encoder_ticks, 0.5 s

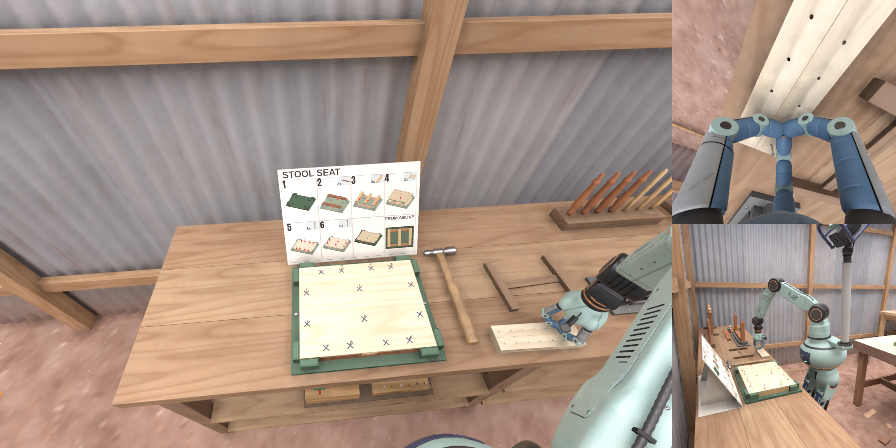R joints 51 52 97 8 28 -57, 311 -411 803, 0 0 -100, 100 -3 0, 0, tips 0 -8 132, 6 3 133, -7 4 133. Torso joints 313. Base. Head -5 48. Camera 48 203 1564, 67 -6 -74, -9 -100 0
2632,2642,3157,2141,2361,1400,0,0,-8,132,6,3,133,-7,4,133,313,0,0,2048,1992,2595

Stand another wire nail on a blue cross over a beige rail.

2632,2639,3158,2140,2363,1400,16,0,10,117,-18,-10,106,16,-9,108,313,0,0,2048,1992,2595
